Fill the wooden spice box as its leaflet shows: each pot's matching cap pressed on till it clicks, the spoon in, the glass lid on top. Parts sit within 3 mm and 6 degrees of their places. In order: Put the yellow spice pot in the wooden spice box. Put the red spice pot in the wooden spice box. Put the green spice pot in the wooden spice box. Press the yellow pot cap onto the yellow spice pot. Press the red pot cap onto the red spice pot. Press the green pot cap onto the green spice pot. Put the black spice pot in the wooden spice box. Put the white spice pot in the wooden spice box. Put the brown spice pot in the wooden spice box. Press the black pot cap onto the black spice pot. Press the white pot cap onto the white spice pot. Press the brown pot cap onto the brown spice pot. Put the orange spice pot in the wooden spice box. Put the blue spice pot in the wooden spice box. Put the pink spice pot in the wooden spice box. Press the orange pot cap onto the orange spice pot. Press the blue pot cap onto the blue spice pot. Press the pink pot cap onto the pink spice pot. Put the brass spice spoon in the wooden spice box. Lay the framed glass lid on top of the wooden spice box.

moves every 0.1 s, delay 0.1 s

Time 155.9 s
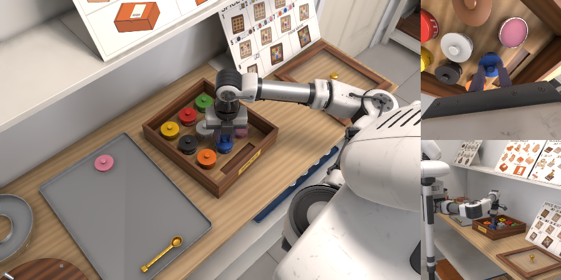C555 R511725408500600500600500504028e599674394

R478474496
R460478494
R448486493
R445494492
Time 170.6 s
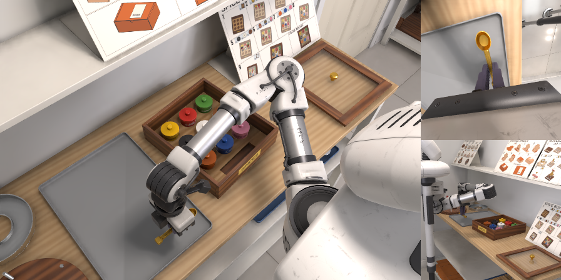C555 R481721342499600500568501427009e551658404

R531489545
R530492546500498499500
R532494545
R534495544501498500500
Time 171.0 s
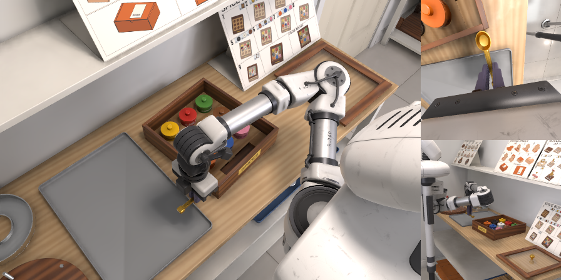C555 R494716361500600499570500429009e577664402

R534497544
R533498545500498500500
R532500546
R531502544e539498476
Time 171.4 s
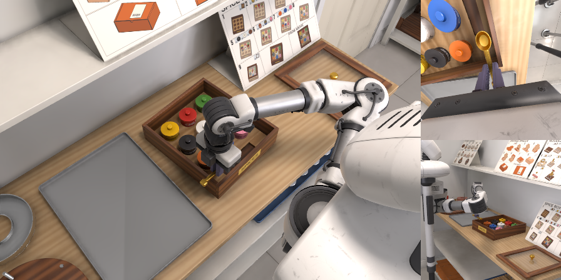C555 R508715379499600499572500430009e598671394

R527504538501498499500e530493479
R522504531e521500485
R515504522e514506491
R510503514
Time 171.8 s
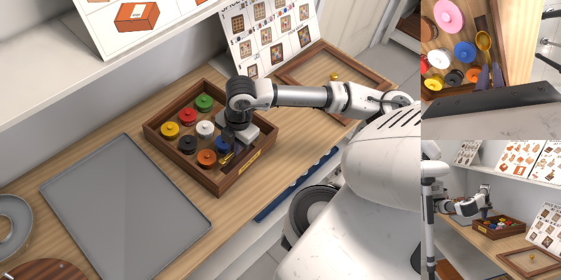C555 R519716394500600500573500432009e608671387

R505502507
R501501502
R499500500500499500500
hold
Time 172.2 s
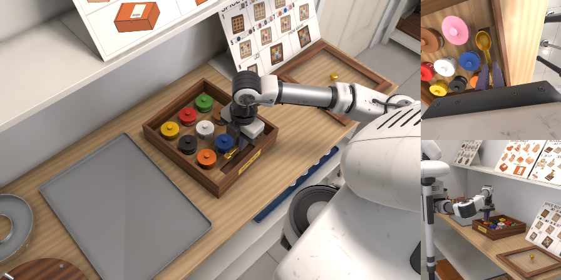C555 R520717397500600500573500432009e609671387

hold
hold
hold
R500509500
R500519499
